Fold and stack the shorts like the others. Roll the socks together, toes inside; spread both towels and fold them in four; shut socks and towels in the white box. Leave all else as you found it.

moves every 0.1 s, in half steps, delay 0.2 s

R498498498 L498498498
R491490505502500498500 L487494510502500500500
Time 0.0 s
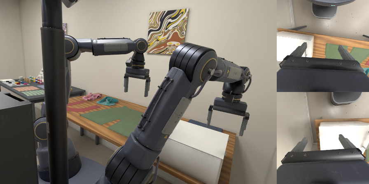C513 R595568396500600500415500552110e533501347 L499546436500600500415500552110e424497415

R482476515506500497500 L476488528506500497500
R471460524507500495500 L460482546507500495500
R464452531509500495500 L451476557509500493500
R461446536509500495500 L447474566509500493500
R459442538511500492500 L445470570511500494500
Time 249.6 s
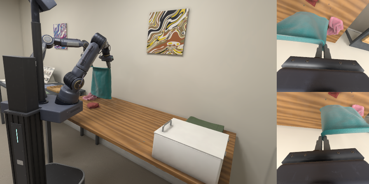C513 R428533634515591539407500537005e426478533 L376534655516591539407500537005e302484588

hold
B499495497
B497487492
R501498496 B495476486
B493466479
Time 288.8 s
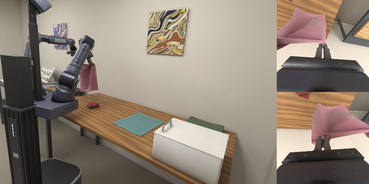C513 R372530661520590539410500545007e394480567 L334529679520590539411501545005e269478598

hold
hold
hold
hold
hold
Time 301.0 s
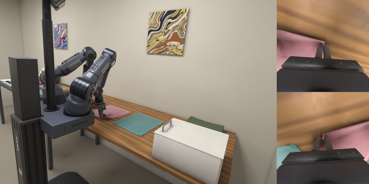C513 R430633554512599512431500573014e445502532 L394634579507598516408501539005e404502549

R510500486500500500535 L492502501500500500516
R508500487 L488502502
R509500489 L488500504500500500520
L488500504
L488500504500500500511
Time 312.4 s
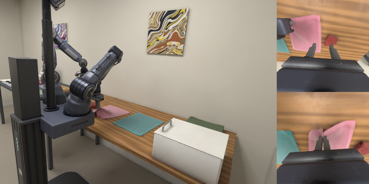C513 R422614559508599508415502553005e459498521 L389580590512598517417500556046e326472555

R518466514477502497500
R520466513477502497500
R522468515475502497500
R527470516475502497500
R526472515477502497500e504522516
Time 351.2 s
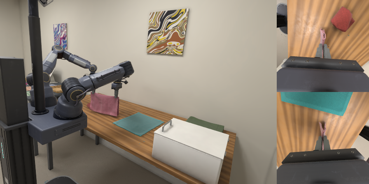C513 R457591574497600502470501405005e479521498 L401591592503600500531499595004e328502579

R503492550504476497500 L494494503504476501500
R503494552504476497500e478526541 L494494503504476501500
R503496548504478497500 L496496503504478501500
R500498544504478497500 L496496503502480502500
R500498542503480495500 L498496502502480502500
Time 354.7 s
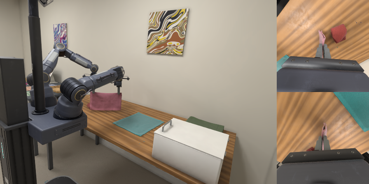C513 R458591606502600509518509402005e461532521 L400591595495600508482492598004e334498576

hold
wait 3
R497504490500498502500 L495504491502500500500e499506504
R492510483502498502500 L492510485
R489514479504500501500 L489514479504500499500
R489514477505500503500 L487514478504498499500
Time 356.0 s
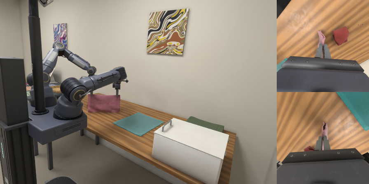C513 R455596599499599512518512402005e470532514 L397596588496599513482487597004e333497574

R507524463506498503500 L507524461506500499500
R507526461506500503500 L507526463506500499500
R507526463506500501500 L505528465506500501500
R505528465506500501500 L505528465508500501500
R505530465506500503500 L507530465508500501500
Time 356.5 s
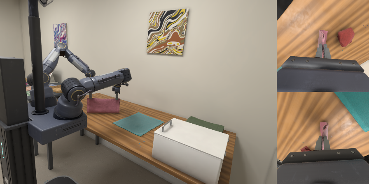C513 R456603590497598518518518403005e479532504 L398603580497598517482482597004e339497574

R505532465508500503500 L505532465508500501500
R505532465508500501500 L505534465508500501500
R505534465508500501500e525516464 L505532465508500501500e547520502
R505534465508500503500 L505532465508500501500
R505532467508500503500 L505532467508500501500
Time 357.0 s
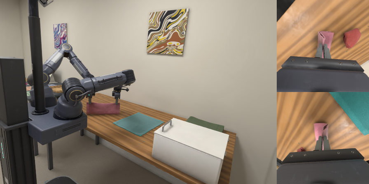C513 R457611581495597524518525405005e485534495 L400612571496597524482475595004e351500573

R505530467508500501500 L505532467508500501500
R505532467508500501500 L505532465508500503500
R504530467508500501500 L504532467508500503500
R504530467508500501500 L504530469508500501500
R504528467508500501500 L504528469508500501500
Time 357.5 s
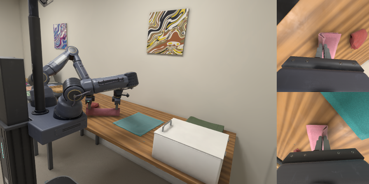C513 R459620573494595531517532407005e490537486 L401620562494595531483468593004e365505571

R504526469508500501500e515518466 L504526469508500501500
R504526471508500501500 L504526471508500501500
R504524473508500503500 L504524471508500501500
R502522473508500503500 L504522473508500501500
R503518475508500501500 L503520475508500501500
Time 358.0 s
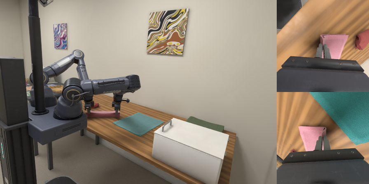C513 R460628565493592538517539409005e493541477 L403628554493592538483461591004e378512566

R503518477508500501500 L501518476506500501500
R503514477506500501500 L501514478506500501500
R501512480504500501500 L501512482506500501500
R500504488 L500506488
hold
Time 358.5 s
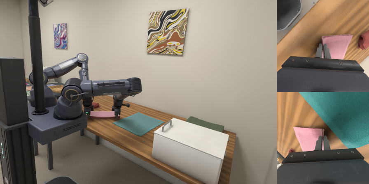C513 R462633559491589544516545412005e495543470 L404633548492589544483455588004e387517561

R498498500
hold
hold
hold
L498500500
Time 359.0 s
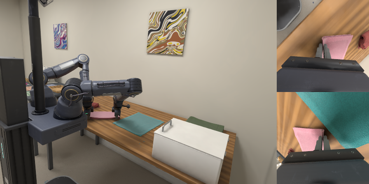C513 R462633558491589544516545412005e495543470 L404634547492589545483454587004e387517560

R496498501
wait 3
R498498498502500500510 L498496498500500500510
R497494496502500500517 L497494496500500500517
R499492494 L497494494
R499492494500500498528 L499494494500500500528
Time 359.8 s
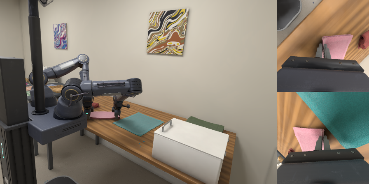C513 R462633558491589545516546412005e495543470 L404633547492589545483455588004e387517560

R497494494 L499494494
R497494496 L499494496
hold
R498494498 L498496498
R497488494498500500500 L497488494
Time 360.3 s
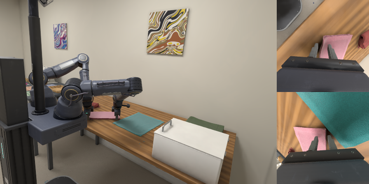C513 R462632557492589545516545412033e495542469 L404632546491589545484455588032e387516560

R499478490498500500503e501486492 L499478490498500498504e487488506
R500470488496500499500e499480490 L501472490496500499500
R500470488496500499505 L499470490496500499505
R499470492496500499500 L499470490496500499500
R499472492496500499500 L499474492494502499500
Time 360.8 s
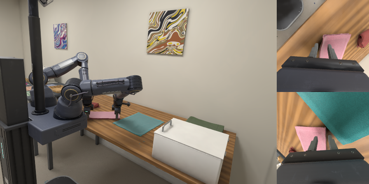C513 R462627555492590542516543411038e495537467 L404627544492590543483457589037e384512561

R497476496494500499500 L498478498494502499500
R496480499492500499503 L498480502494502499503
R496482501492504499500 L497484508494504499500
R496482501492506499500 L498484516492506497500
R494484501492510501500 L495484523492510497500
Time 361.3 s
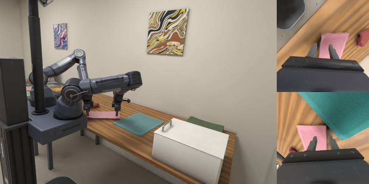C513 R462621554493593537516538409041e494532468 L405621544494592538485462591040e378507563

R492484503490512501504 L496484531492514497504
R490484503490516501500 L497484537491518495500
R488486504490518501500 L498486541489520495500
R486488502488520502500 L498486545489522495500
R484488502488522502503e492496527 L500488546490524497503
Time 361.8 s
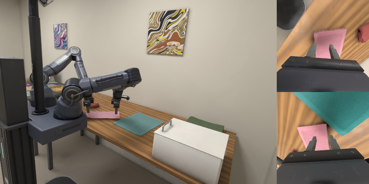C513 R461617555496595530504530405045e492528473 L404617553501595530496470595044e365503569

R482488502488524504500 L503490548490526497500
R482492501491526505500 L505492548490526497500
R480494501491526505500 L507492548490528497500
R482494499493526505503 L508494543490528497503
R481496497493524505500 L509496537492526497500
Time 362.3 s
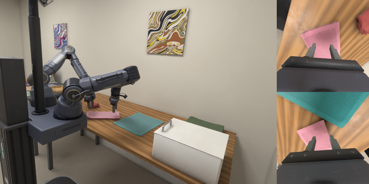C513 R457615555498598521482520404048e490526479 L406615565509598519518479596047e350502575

R483498494493524505500 L509498533492526499500
R481498495495526505500 L510500531492528499500
R479498495495526505503 L512500529492528499503e475530526
R477498495495526505500e496502515 L514500528494528499500e477532525
R477500495495528505500 L514498526494528499500
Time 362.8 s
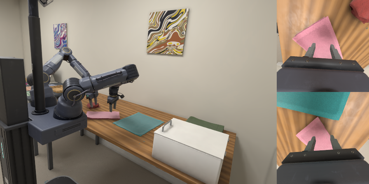C513 R452615555498599516460514410054e488524483 L409615574513599509540487591053e342507581

R477500495497528506500 L515500524494528501500
R477498497497528506503 L517500524494530501503
R477500497497528506500 L517500520494530501500
R476500499497528505500 L517500520494530501500
R474500500499528504500 L519500518494530501500
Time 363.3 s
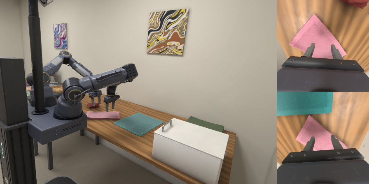C513 R446615554496599513437508422057e486523486 L413615581514599499562492578056e339515586

R476500499499528506503 L518500516496528501504
R476502499499530506500e496506513 L518500514496530501500
R476502501501528504500e496506513 L519502509496530501500
R478500503501528504500 L517502508496528503500
R478500503501528504504 L517502506496528503503
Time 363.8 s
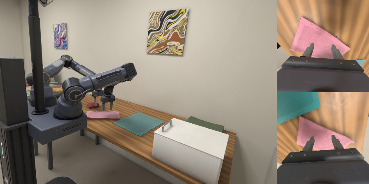C513 R440616555495599513419504441060e484523490 L418616585511599491581496559060e341523589

R478502503501526504500 L517502504496526501500
R480502505501526504500 L517502504498526500500
R480502505501526504500 L516502502498526500500
R482502504502524502503 L514502500498524500503
R484504504502522502500 L512502498498522500500
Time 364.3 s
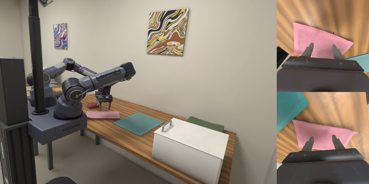C513 R435616556495599515407501462064e482522493 L423616586507599486593499538063e346529590

R486502504502520502500 L512502498498520500500
R486502504500520502500 L512502496498520502500
R488502504500518502500e497506510 L510502497500518500500
L503500495500510500500e504512501
L500500498
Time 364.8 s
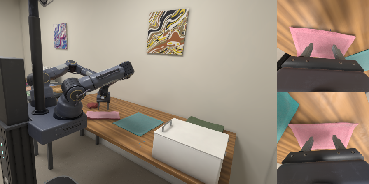C513 R432617558496599517402500480067e480522497 L426617586503598483598500520066e351532589

R498498498
hold
R498500498
R498508498 L498508498
R498518498 L497518496
R500528500 L499528496
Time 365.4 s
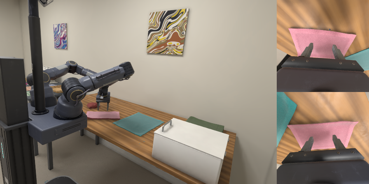C513 R432618558496598517402500481067e480522497 L427618586503598483598500518066e351534590

R500534500 L499532496
R498536498 L499536496
R498536498 L497538496
R498536498 L497536496
R498534498e502530512 L497534496
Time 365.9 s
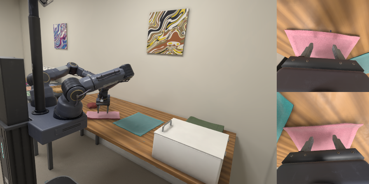C513 R431626558496599517402500481067e480527500 L427626586503598483598500519066e353538590

R498530498 L499530496
R500524498 L499526496
R500514498
R498504498
L498498498
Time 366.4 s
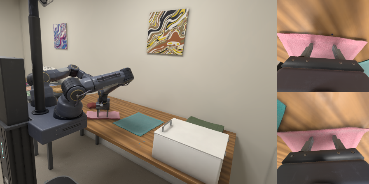C513 R431634558496599517402500481067e480533502 L426634585503598483598500519066e354542590

hold
L498500498
R500504498 L500504498
R500508498 L500508498
L500508498
hold
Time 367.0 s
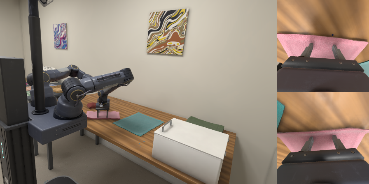C513 R431635558496598517402500481067e480533503 L426635585503598483598500519066e354543590

L498502498
hold
R498502498
R498504498 L498504498
R500506498 L498508498
R500506498
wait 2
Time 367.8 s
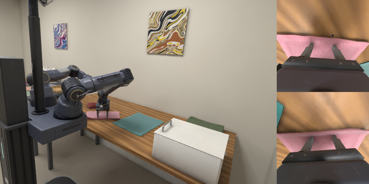C513 R431635558497598517402500481067e480533503 L426635585503598483598500519066e354543590

R498504498500500500495 L498506498500500500495
hold
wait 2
R500504498500502500497
hold
R500504498500500500495 L498506498500500500495
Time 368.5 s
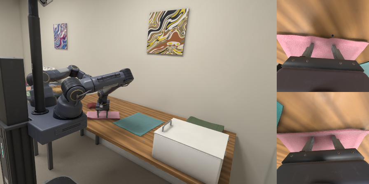C513 R431635558497598517402500482060e480533503 L426635585503599483598500519062e354543590

hold
L498506498500500500496
hold
hold
hold
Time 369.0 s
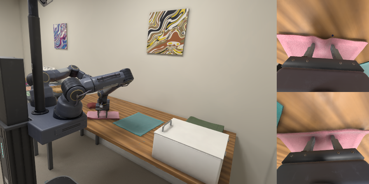C513 R431635558497598517402500482056e480533503 L426635585503599483598500519054e354543590

R500504498500500500495 L498506498500500500495
hold
L498506498500500500497
hold
hold
R500504498500500500496
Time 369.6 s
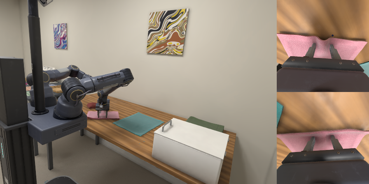C513 R431635558497598517402500482051e480533503 L426635585503599483598500519048e354543590

hold
hold
R500504498500500500495 L498506498500500500495
hold
R500504498500500500497
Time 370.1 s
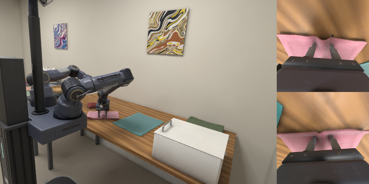C513 R431635558497598517402500482043e480533503 L426635585503599483598500519048e354543590

hold
L498506498498500500497
hold
L498506498500500500500
hold
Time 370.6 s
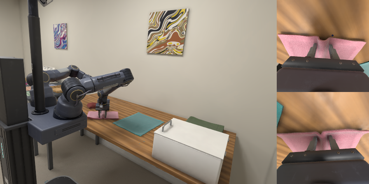C513 R431635558497598518402500481041e480533503 L426635585503598483598500518041e354543590

R500504498500500500495 L498506498500500500495
hold
L498506498500500500496
R500504498500500500495
hold
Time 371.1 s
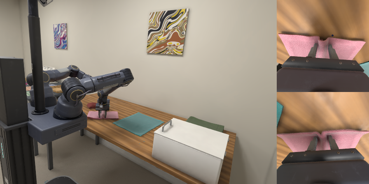C513 R431635558497598518402500481037e480533503 L427635585503598483598500518034e354543590

hold
R500504498500500500495 L498506498500500500495
hold
R500504498500500500496 L498506498500500500497
hold
hold
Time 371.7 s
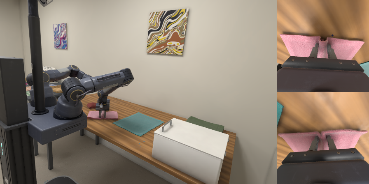C513 R431635558496598518402500481028e480533503 L427635585503598483598500518027e354543590

hold
R500504498498500500495 L498506498500500500495
hold
R500504498500500500496 L498506498500500500496
hold
hold
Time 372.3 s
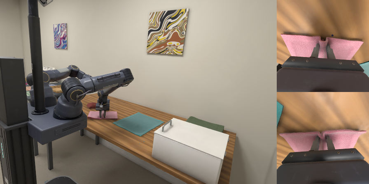C513 R431635558496598517402500481022e480533503 L427635585504599483598500518021e354543590

hold
R500504498500500500495 L498506498500500500495
hold
R500504498500500500495 L498506498500500500495
hold
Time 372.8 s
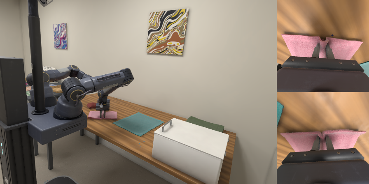C513 R431635558496598518402500481018e480533503 L427635585504599483598499518019e354543590

L498506498498500500495
hold
R497504496500500500495 L496506499500500502505
Le498508500
R498504498500500500505
hold
